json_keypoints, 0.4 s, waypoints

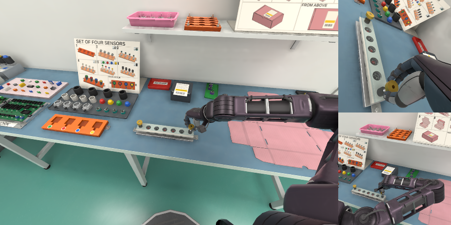R 442 -181 79, 0 0 -100, 91 41 0, 17, tips 13 24 104, 20 53 105, 5 55 105, -8 34 52, -18 33 47. Base. Head -12 46. Camera 130 -19 517, 68 -14 -72, -21 -98 0
{"arm": {"points": [441.8, -181.2, 198.9, 424.6, -188.6, 78.9, 458.8, -173.2, 78.9], "thumb": [13.1, 23.7, 104.1], "index": [20.3, 52.6, 105.5], "middle": [5.0, 54.9, 105.2], "ring": [-7.9, 34.0, 51.9], "little": [-17.7, 33.3, 46.6]}, "base": [0.0, 0.0, 0.000], "head": [-0.209, 0.803]}

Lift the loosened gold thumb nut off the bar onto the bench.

{"arm": {"points": [447.9, -219.1, 207.0, 437.3, -223.6, 87.0, 458.3, -214.1, 87.0], "thumb": [13.8, 35.4, 100.6], "index": [19.1, 46.3, 103.1], "middle": [5.0, 48.7, 103.2], "ring": [-7.9, 34.0, 49.3], "little": [-17.8, 34.3, 44.1]}, "base": [0.1, 0.0, 0.000]}
